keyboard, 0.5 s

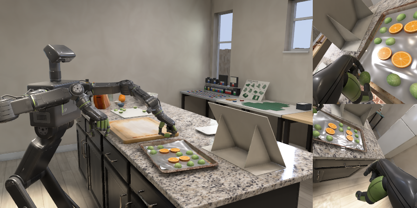R -262 364 1209, -1 100 0, 97 0 -24, 30, tips 15 15 125, 15 78 125, 7 44 74, -9 41 66, -21 39 60. L 65 478 1527, -1 100 1, -96 -1 28, 19, tips 17 -22 107, 17 -69 108, 7 -44 67, -10 -41 59, -22 -40 54. Base. Camera 534, 0 18 98, 100 0 0

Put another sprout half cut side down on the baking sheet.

R> x1 L> d14 f45 s27 e2 x3 index 0 -2 1
